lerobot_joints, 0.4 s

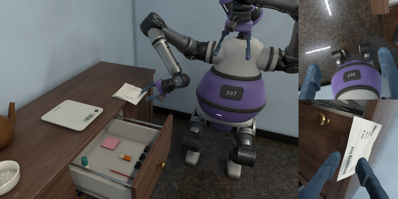R joints -49 145 31 119 83 -101 67, 409 -417 236, -1 -84 -54, 0 -54 84, 29. L joints 146 -10 -121 53 -25 100 -129, 442 -50 510, 0 0 -100, 0 -100 0, 100. Torso joints 26. Camera 1236 -69 753, -79 -32 -52, -37 93 0
{"right_j1.pos": -49.0, "right_j2.pos": 144.6, "right_j3.pos": 30.9, "right_j4.pos": 119.3, "right_j5.pos": 83.5, "right_j6.pos": -101.1, "right_j7.pos": 67.0, "right_grip.pos": 29, "left_j1.pos": 145.7, "left_j2.pos": -9.6, "left_j3.pos": -121.4, "left_j4.pos": 52.6, "left_j5.pos": -24.6, "left_j6.pos": 99.7, "left_j7.pos": -128.7, "left_grip.pos": 100, "t1.pos": 25.8}

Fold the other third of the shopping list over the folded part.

{"right_j1.pos": -50.2, "right_j2.pos": 140.2, "right_j3.pos": 24.0, "right_j4.pos": 118.3, "right_j5.pos": 73.6, "right_j6.pos": -100.6, "right_j7.pos": 65.5, "right_grip.pos": 29, "left_j1.pos": 145.6, "left_j2.pos": -9.6, "left_j3.pos": -121.4, "left_j4.pos": 52.7, "left_j5.pos": -24.6, "left_j6.pos": 99.6, "left_j7.pos": -128.7, "left_grip.pos": 100, "t1.pos": 26.5}
